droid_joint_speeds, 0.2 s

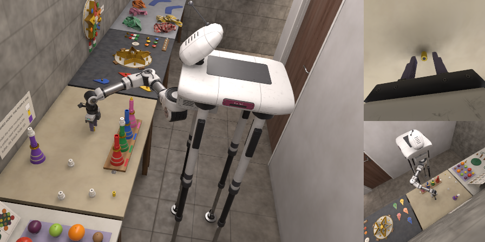R joints 62 89 -102 100 -93 79 -137, 735 -108 33, 0 0 -100, -7 -100 0, 40. Torso joints 664. Base. Camera 197 1242 1301, 0 -77 -63, -99 -10 12

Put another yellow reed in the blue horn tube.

[-0.01, -0.02, -0.02, -0.02, -0.02, -0.02, 0.00, 0.93, 0.000, 0.000, 0.000, 0.00]
